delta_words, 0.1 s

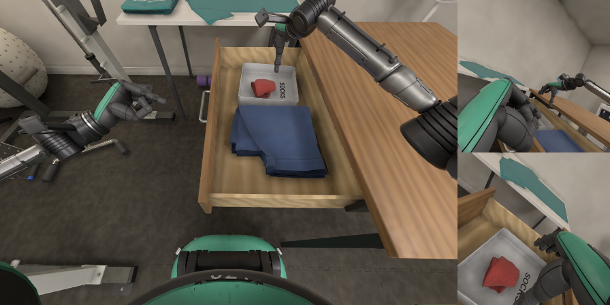R 159 305 568, 0 98 21, -1 -21 98, 96, tips 15 -10 124, 21 104 125, 4 104 125, -12 105 122, -27 100 105. L -161 265 295, 97 23 10, -2 47 -88, 0, tips 21 -44 81, 17 -48 125, 6 -44 74, -10 -40 66, -22 -39 60. Base. Head 0 46. Camera 1184, 0 86 51, 100 0 0

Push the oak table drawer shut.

R right 9 up 31 near 26 tipaway 2t500500500i500500500m500501500r500499500l499503498 L right 5 down 29 away 2 tipaway 0t500500500i500500500m500501500r500500500l500500500 E500499
